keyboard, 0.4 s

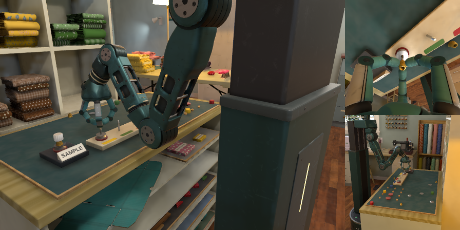R -247 288 754, 0 100 0, 97 0 -24, 15, tips 0 -16 136, 14 8 137, -14 8 136. Base. Camera 1145, 0 32 95, 100 1 0

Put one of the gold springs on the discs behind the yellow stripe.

> f3 x15
